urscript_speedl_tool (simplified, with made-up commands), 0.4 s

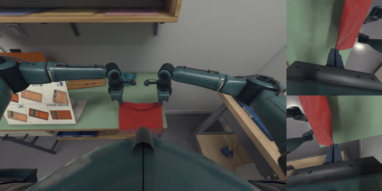R 100 448 350, 0 100 -1, 0 1 100, 3. L -134 448 356, -1 100 1, 0 1 -100, 2. Base. Head 0 48. Camera 577, 0 74 67, 100 0 0

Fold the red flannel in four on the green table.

right: speedl(in_tool([0.003, 0.100, 0.018, 0.00, 0.00, 0.00]), a=5)
right: rq_move(243)
left: speedl(in_tool([0.000, -0.097, 0.017, 0.00, 0.00, 0.00]), a=5)
left: rq_move(255)
set_base([0.000, 0.000, 0.000])
set_head([0.00, 0.00])
